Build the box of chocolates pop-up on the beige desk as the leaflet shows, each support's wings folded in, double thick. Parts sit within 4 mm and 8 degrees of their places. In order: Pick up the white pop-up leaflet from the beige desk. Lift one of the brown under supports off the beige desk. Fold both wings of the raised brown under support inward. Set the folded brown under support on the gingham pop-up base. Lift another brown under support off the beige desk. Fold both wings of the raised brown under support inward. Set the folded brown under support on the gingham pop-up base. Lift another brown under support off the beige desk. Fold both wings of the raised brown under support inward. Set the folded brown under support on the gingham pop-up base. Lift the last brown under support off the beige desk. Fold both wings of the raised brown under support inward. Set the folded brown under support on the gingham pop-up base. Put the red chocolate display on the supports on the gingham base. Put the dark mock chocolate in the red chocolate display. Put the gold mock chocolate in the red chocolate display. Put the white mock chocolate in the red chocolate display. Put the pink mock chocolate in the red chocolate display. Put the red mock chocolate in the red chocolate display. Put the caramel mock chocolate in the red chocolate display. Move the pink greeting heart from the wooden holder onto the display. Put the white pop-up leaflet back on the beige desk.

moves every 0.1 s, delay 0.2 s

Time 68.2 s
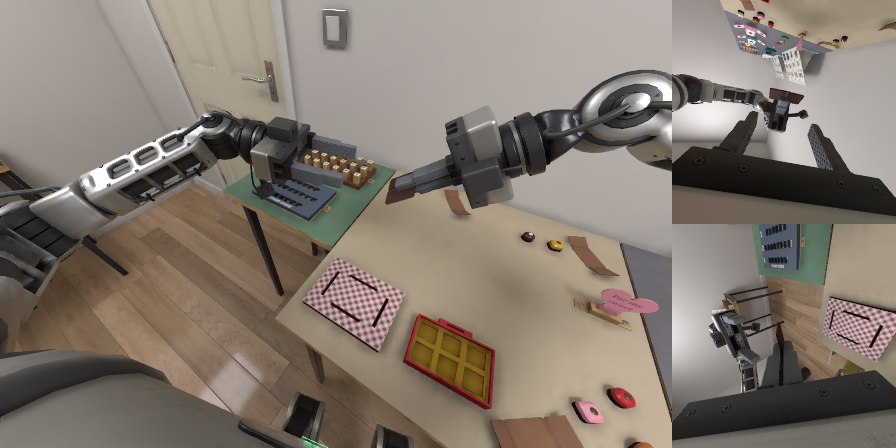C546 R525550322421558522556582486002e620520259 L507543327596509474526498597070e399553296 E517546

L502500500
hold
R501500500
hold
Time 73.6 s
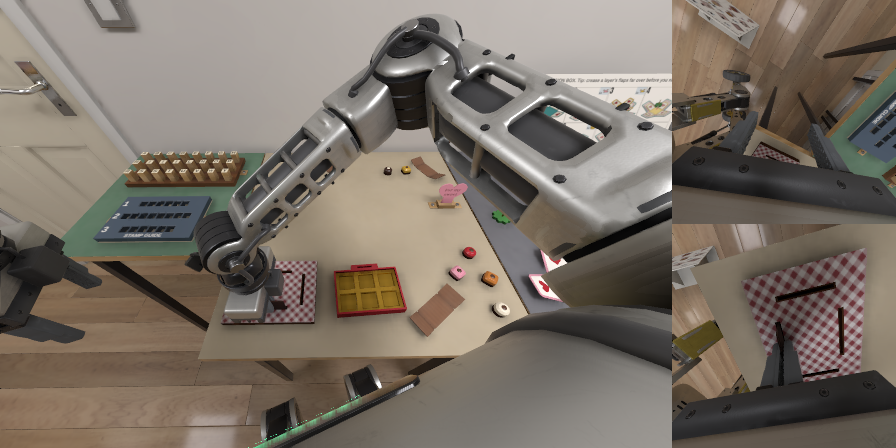C550 R469609291501600500496500600017e523519322 L411580278500600500464500593070e377536215 E480550

R500497500
R500492500
R501483500500501500500 L503499502500497498497
R503475500499503500500 L509498506501492495500
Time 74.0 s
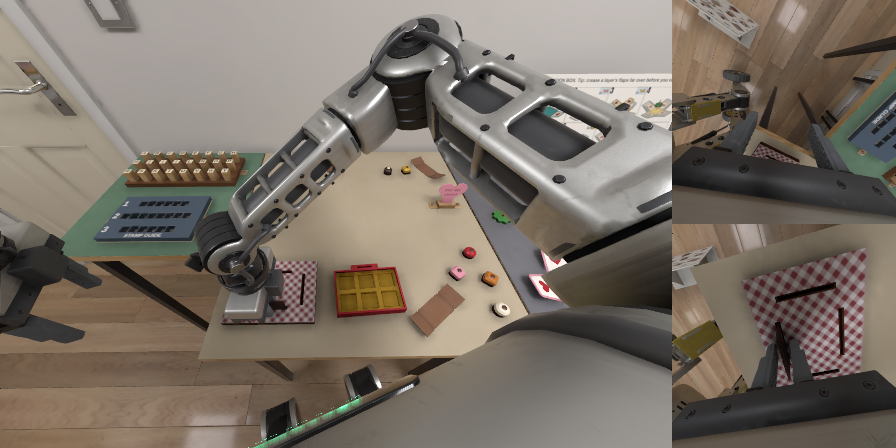C550 R469608291501600500496500600018e523519322 L411580278500600500464500593070e377536215 E480550

R512474501498509501504 L518495513502484490493
R525480503497519503500 L528491521503474484500
R537489503495528505504 L536488526502467480493
R547496504493535505500e558494509 L539487528499464477500
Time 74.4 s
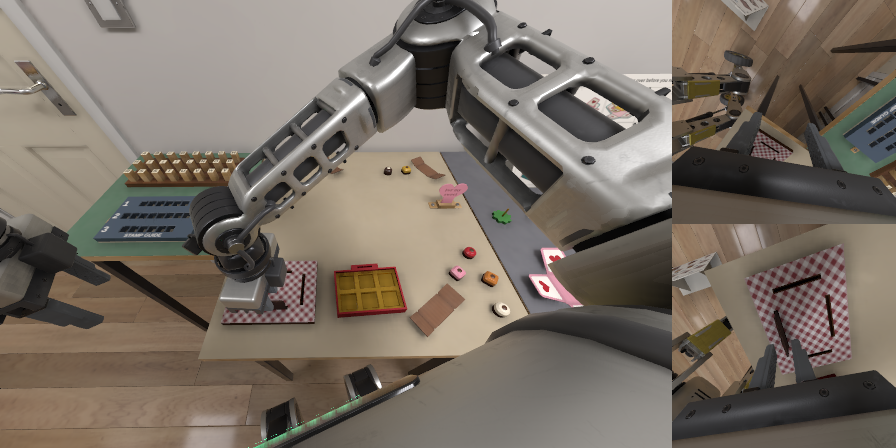C550 R473599291500600498506502600022e528513324 L416579282511599503448503585061e378537217 E480550

R552499504492539505505e568497505 L540486528496464474493
R553500504490541504500e576502499 L540486528494465473500
R552500503489540503505e580507491 L539486528491466472493
R552499504488540502500e582510480 L539485529488468471500e505509515
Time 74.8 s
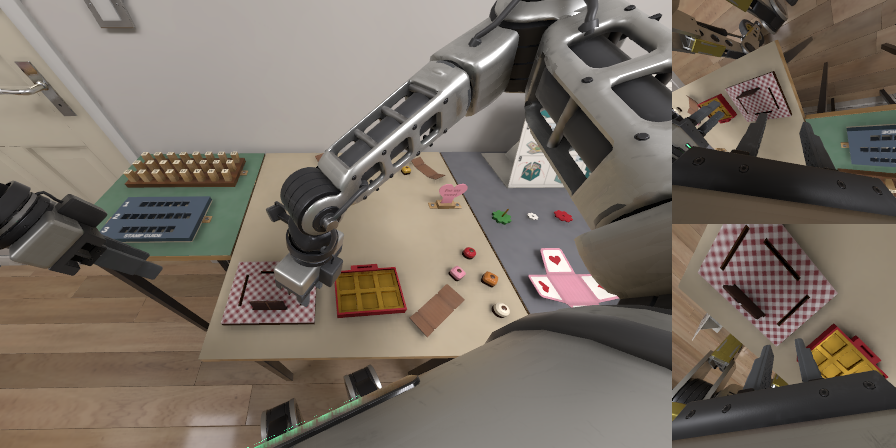C550 R493597293489599491555514582031e553510328 L433573295540590515417529548047e379540223 E480550

R553500504487540501505e585514467 L538485528486471471493
R553500505485539501500e584516453 L536485526484474472500
R553499504484538500504 L530487521485479475500
R553499504483538499500 L521490515489486482500
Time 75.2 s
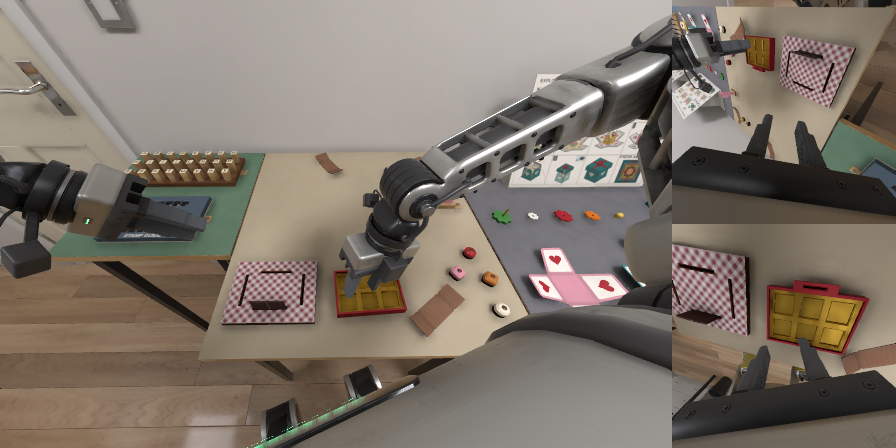C550 R516596295478596482590527533041e589514320 L449567307566571525427568501033e381545230 E480550

R552500504482537498505 L512495509494492490500
R552500504481537497500e540530424 L504498504498497496500
R553500504480536496505e525519432 L500500500500500499497
R554500505479534495500e514511444
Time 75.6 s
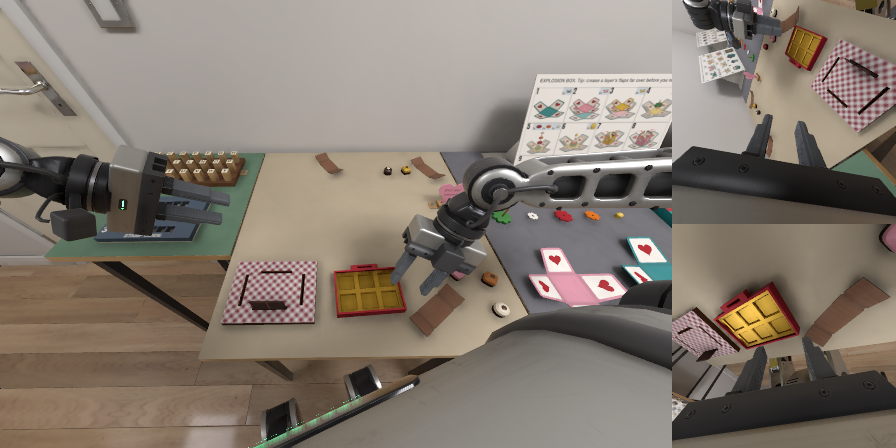C550 R541596298464589473590525464050e624529283 L457563313576557530447582479033e383549234 E480550

R548504505481529495500
R536511504485523496500
R523515502490514497500
R511515501495506498500
